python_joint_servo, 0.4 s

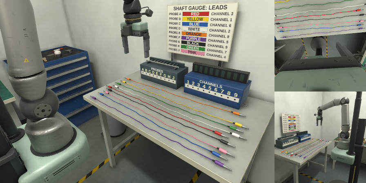R joints 9 1 -2 106 0 73 -11, 434 -78 357, 1 0 -100, 0 -100 0, 110. Torso joints 498. Base. Camera -67 -597 557, 60 64 -47, 70 -71 -7
arm.servo_j([0.161, 0.015, -0.034, 1.849, 0.001, 1.265, -0.196])
arm.gripper.move(0.110)
torso.move(0.498)
base.move(0.000, 0.000, 0.000)

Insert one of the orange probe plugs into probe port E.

arm.servo_j([0.162, -0.021, -0.036, 1.867, 0.047, 1.087, -0.215])
